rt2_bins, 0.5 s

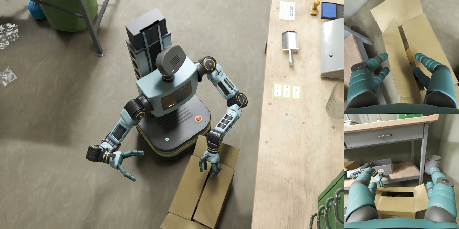R 372 -402 708, 77 63 -11, 62 -78 -10, 112, tips 19 -66 131, 19 66 131, -19 66 131, -19 -66 131. L 512 -81 416, 37 -47 -80, -93 -24 -29, 54, tips 19 35 131, 19 -35 131, -19 -35 131, -19 35 131. Camera 1070 -520 2370, -44 22 -87, 56 82 -8

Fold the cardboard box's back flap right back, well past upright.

0 128 128 128 128 128 128 0 128 128 128 128 128 128 128 128 128 128 128 128 136 114 88 131 121 125 130 128 128 128 128 128 128 128 128 128 128 128 128
